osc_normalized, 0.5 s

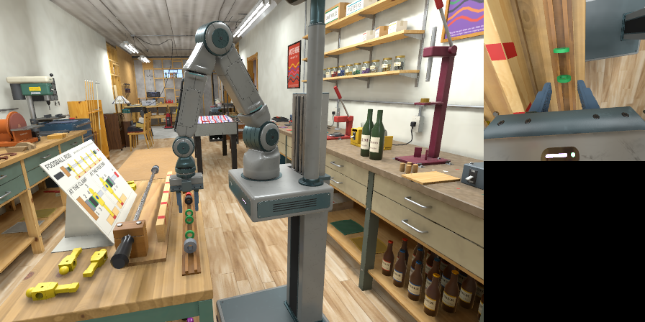R 360 77 61, 0 0 -100, -100 7 0, 45. Base. Camera 408 988 457, -25 -93 -25, -96 27 -3

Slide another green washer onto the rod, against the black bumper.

[0.003, -0.005, -0.230, 0.010, -0.012, -0.001, 0.19, 0.000, 0.000, 0.000]
